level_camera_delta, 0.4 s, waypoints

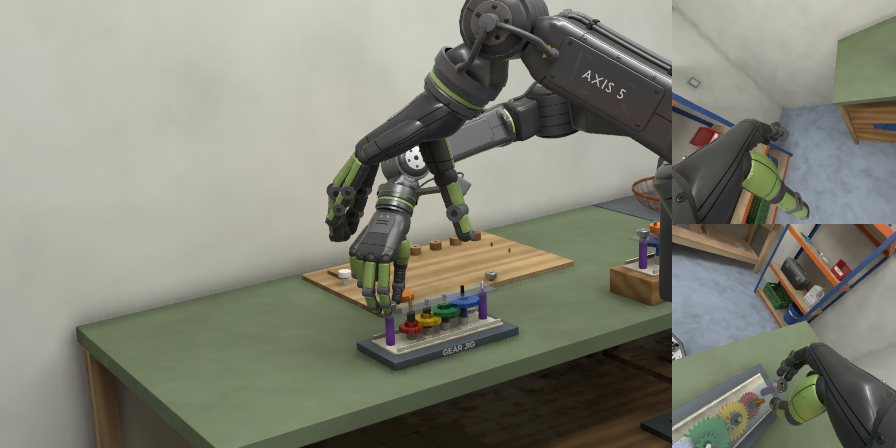R 48 576 1632, -1 100 0, -50 0 -87, 31, tips 15 24 124, 24 70 125, 6 70 125, -10 40 66, -22 39 60. L 49 293 1042, 0 100 0, 94 0 -34, 96, tips 15 12 123, 21 -106 124, 4 -106 125, -13 -107 122, -28 -104 102. Base. Camera 1517, -2 26 96, 100 6 0

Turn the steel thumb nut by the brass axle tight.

R500500498500430500500t500499500i500500500m500500500r500500500l500501500 L500500499500500500500 B500500500
